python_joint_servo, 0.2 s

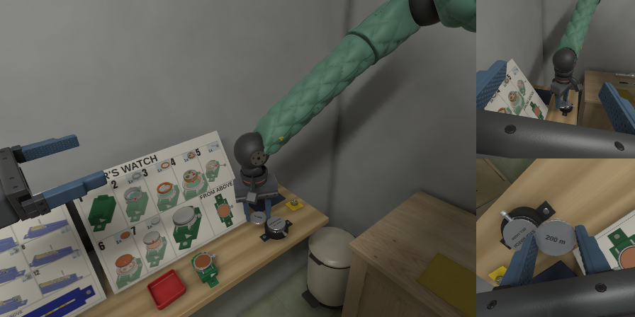R joints 96 25 -126 110 -97 57 -76, 654 -32 81, 0 0 -100, 31 95 0, 46. L joints 4 34 16 130 -72 69 -51, 579 289 412, 33 -94 -7, -93 -31 -20, 110. Torso joints 838. Camera 162 190 588, 81 -30 -51, -41 -91 -11
right.servo_j([1.677, 0.438, -2.196, 1.920, -1.696, 0.995, -1.333])
right.gripper.move(0.046)
left.servo_j([0.062, 0.596, 0.287, 2.278, -1.249, 1.210, -0.892])
left.gripper.move(0.110)
torso.move(0.838)

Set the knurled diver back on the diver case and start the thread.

right.servo_j([1.678, 0.378, -2.192, 1.928, -1.697, 0.994, -1.421])
right.gripper.move(0.035)
left.servo_j([0.059, 0.595, 0.287, 2.277, -1.249, 1.211, -0.896])
torso.move(0.840)
